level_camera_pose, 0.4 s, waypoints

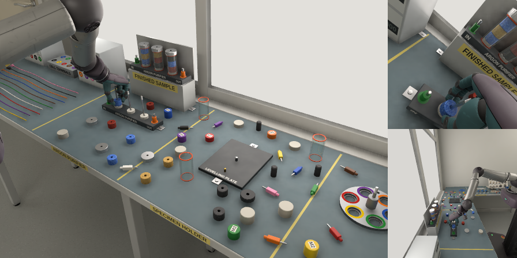R -314 617 1157, 0 100 0, 61 0 79, 24, tips 15 25 124, 24 65 126, 6 64 125, -10 44 56, -22 42 51. Base. Camera 665, -2 55 84, 100 4 0
R422654539500600500561500579024t500500500i500500500m500500500r500500500l500500500 B500500500

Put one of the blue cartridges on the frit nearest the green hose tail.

R421655539500600500561500579041t500493500i500510500m500509500r500499504l500499503
